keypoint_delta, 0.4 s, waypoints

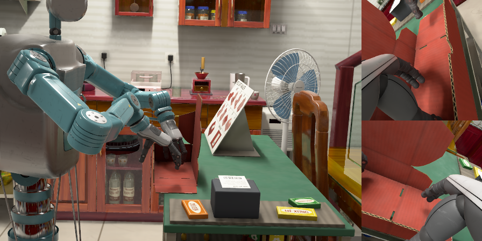R -53 439 1592, 0 96 29, 98 5 -17, 96, tips 15 -12 123, 21 104 125, 4 107 126. L -11 479 1786, 6 100 7, -57 -2 82, 66, tips 15 -6 125, 21 -87 125, 4 -87 125. Base. Camera 510, 1 19 98, 100 -4 0

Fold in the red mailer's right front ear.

R499519496508500503498500498t500500500i500502500m500501500 L500526500497500503502500496t500500500i500500500m500500500 B500500500
